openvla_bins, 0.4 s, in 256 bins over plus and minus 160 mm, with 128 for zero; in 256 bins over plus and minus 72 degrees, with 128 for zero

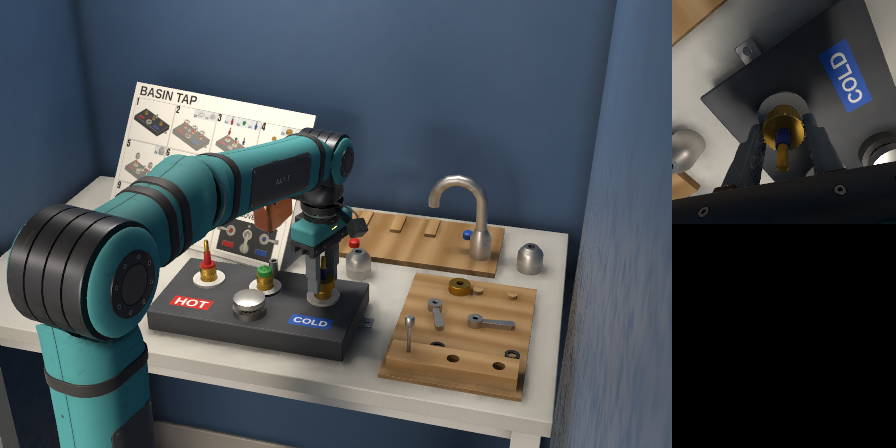R -22 93 1431, 0 88 48, -58 39 -72, 37. Camera 837, 0 -88 -47

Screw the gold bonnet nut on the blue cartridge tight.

128 128 128 129 200 166 63
